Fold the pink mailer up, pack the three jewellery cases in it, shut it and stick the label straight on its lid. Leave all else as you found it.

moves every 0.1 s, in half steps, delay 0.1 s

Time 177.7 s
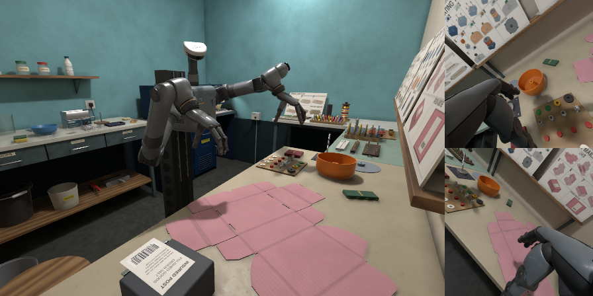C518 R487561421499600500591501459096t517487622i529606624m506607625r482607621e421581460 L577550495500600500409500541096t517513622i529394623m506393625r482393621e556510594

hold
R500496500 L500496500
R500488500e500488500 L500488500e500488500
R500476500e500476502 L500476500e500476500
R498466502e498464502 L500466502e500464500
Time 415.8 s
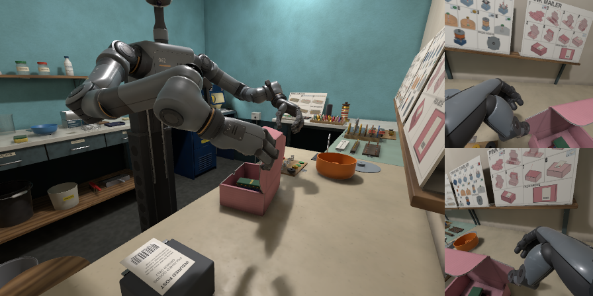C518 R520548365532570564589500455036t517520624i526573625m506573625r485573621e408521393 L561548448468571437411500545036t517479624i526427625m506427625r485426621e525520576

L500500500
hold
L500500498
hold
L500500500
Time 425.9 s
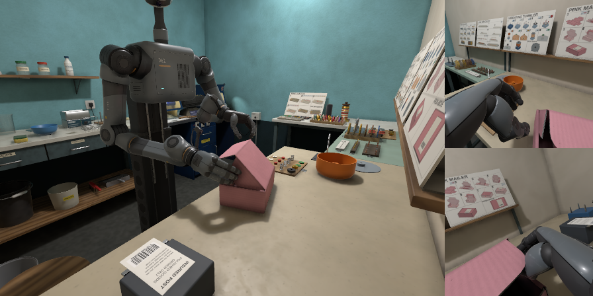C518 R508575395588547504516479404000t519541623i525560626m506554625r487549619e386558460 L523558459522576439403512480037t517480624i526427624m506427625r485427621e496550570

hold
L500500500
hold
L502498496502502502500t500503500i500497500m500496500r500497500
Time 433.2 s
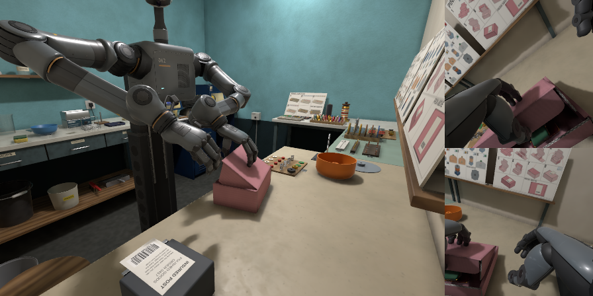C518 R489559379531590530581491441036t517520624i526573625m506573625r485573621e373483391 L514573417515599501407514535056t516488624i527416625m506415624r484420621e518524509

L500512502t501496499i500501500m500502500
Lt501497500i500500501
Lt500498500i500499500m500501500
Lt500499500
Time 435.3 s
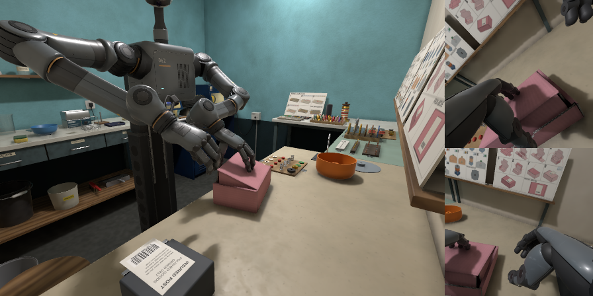C518 R489559379531590530581491441036t517520624i526573625m506573625r485573621e373483391 L510578419507600505406505535096t517507623i529395624m506393624r483401621e517526510

L492518503505500512500i500502501m500507500
L492516503503500510500i500504501m500508501
L494514504503500510500m500508501
L496514504503500508500i500505501m500508501
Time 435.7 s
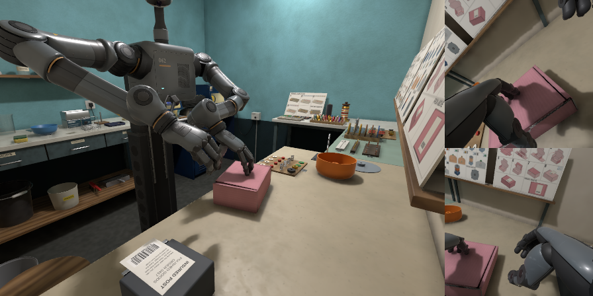C518 R489559379531590530581491441036t517520624i526573625m506573625r485573621e373483391 L508580419500600508406498535093t517506623i529397624m506395624r483401621e517527510

L496516504i500504501m500508501
L498514502
L498514502i500504501m500507502
Li500504501m500508502
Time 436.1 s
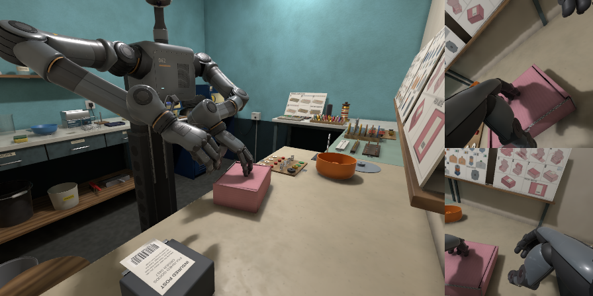C518 R489559379531590530581491441036t517520624i526573625m506573625r485573621e373483391 L508581419500600508406497535092t517506623i529398624m506397624r483401621e516527510

Li500505501
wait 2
R480506476490502495500t500501500i500498500m500498500 L496498504t500498500i500504501r500501500
R457510455480504493500t500502500m500499500r500498500 L496480504t500492500i499508500m500509500r501507500e510490499
R445512450479504490500t500501500i500499500r500500501 L500464502t500487500i499511500m500511500r501512500
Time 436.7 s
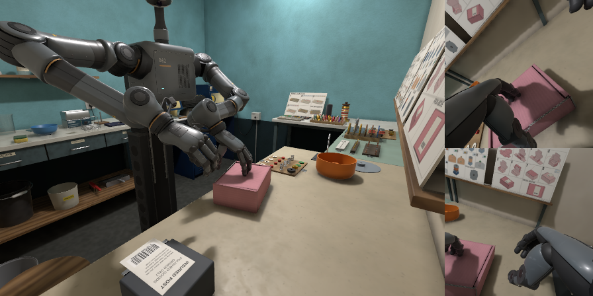C518 R486560375533591524580487441035t517521624i526572625m506573625r485573621e371484392 L508580420499600508406496535086t517505623i528403625m506403625r483401621e516527510

R444512448479504488500t500503500i500498500m500499500r500498500 L506458506500508502500t500488500i499509499m500511499r501512500
R444516446477504488500t501509498i500494499m500496499 L515458515498518502500t500488500i499510500m500512500r501512500
R444516444475504490500t501500500i500499500m500499500 L523460522498524500500t500487500i499511500m500512500r501512500
R434516435473506488500t500499500 L530468528496532500500t500488500i499512500m500512500r501512500
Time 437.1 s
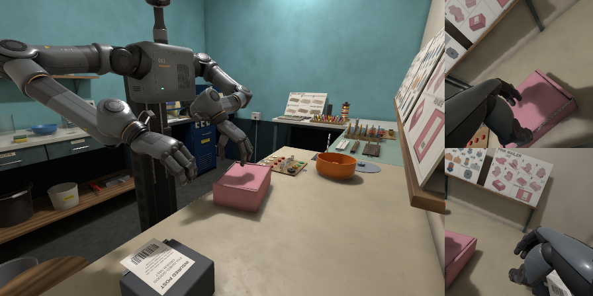C518 R474563363541591508577470443027t517526623i525568624m506570624r485571621e359492399 L510571422499600508410495543058t517490624i527416625m506416624r484416621e521524513

R421520422467508486500 L538478535494542502500t500490500i499511500m500511500r501511500
R412522415463508483500 L539484539494546500500t500497500i499505500m500505500r500505500e546472586
R412524413463508483500 L539482541494546500500t500498500i500505500m500504500r500504500
R412526413463508485500 L541482541494548500500t500498500
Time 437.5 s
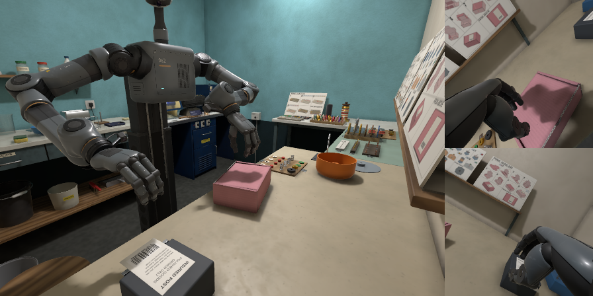C518 R457566346550585483570449450031t517523623i526570625m506571625r485571621e349513414 L518566429501600504428498570036t517480624i526427625m506428625r485428621e531519528

R416526416463508485500 L543484541494548500500t500497499i500504499
R442520444475506488500 L541484539494546502500t499500500i500501500
R475512478490504495500 L541486539494548502500t500499500i500499500
L541484541494548500500i500499500e513442573
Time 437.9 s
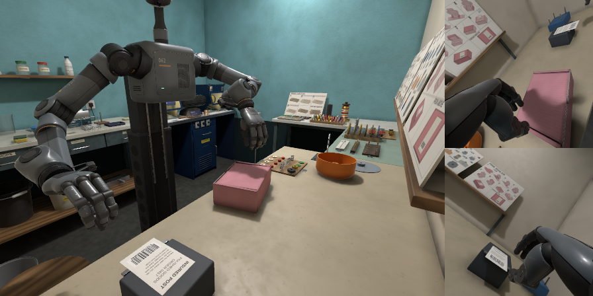C518 R442571331556574464562433459031t517523623i526570625m506571625r485571621e353532427 L527562438502600498458502591032t517478623i526430625m506429624r485429621e537512547

L543484543494546500500t500499500
L541484541494548502500
L541484539494548502500
L530488526494532502500
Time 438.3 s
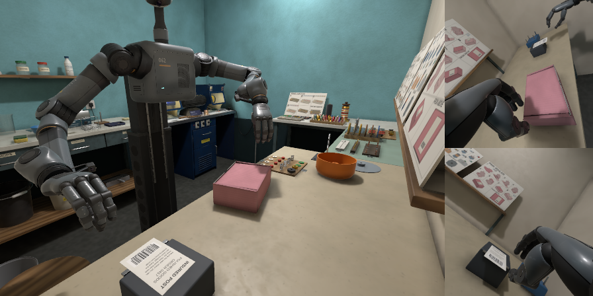C518 R442571331556574463562433459031t517523623i526570625m506571625r485571621e354533428 L536558447501600493495507600032t517478623i526430624m506429624r485429621e539499562

L515494509
hold
L500500500502500500500
hold
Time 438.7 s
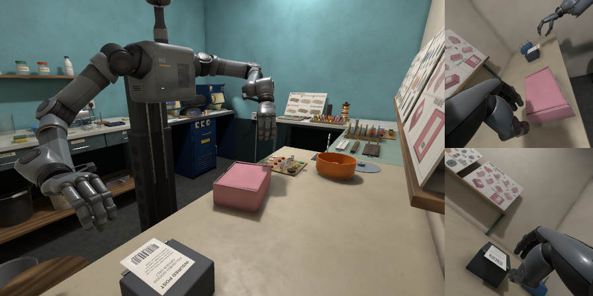C518 R442571331556574463562433459031t517523623i526570625m506571625r485571621e354533428 L539557449500600491504509599032t517477623i526430624m506430624r485429621e539493565

hold
R522508502
R550524502
R560532500500498500500
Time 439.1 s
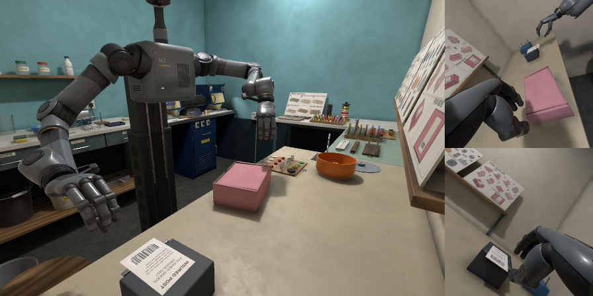C518 R446572331556574463562433459031t517523623i526570625m506571625r485571621e355534428 L538557449500600491504509600032t517477623i526430624m506430624r485429621e539492565

R558532498
R544530495
R531526492
R523524490
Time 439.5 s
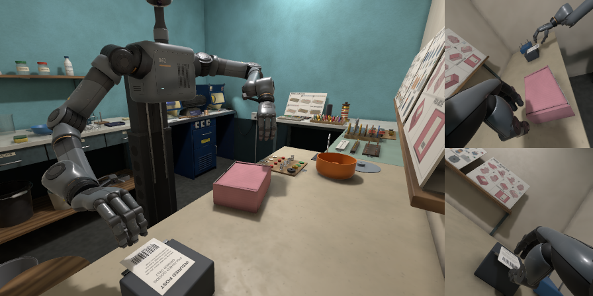C518 R457580330556574464563433460031t517523623i526570625m506571625r485571621e365539425 L539557449500600491504509600032t517477623i526430624m506430624r485429621e539492565

R521524489
R515518493
hold
hold
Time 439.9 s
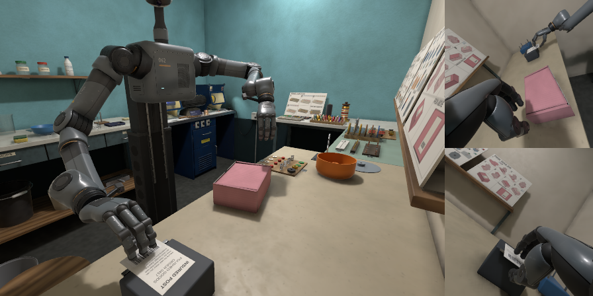C518 R461584328556574464563433460031t517523623i526570625m506571625r485571621e371542423 L539557449500600491504509600032t517477623i526430624m506430624r485429621e539492565

hold
hold
Ri500498500m500499500
Rt500504500i499495500m500495500r500496500
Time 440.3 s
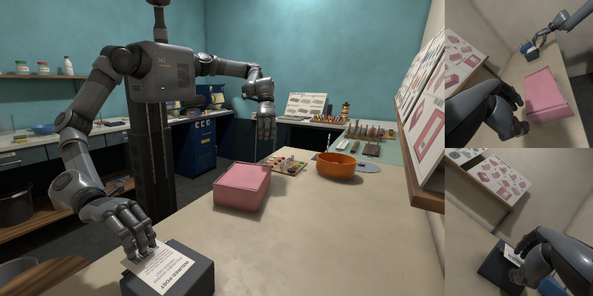C518 R460584328556574464563433460031t517523623i526570625m506571625r485571621e371542423 L539557449500600491504509600032t517477623i526430624m506430624r485429621e539492565

Ri499494500
Ri499494500m500495500r500496500
Rt500503501i499494500m500495500r500496500
Rt500503501i499494500m500495500r500496500
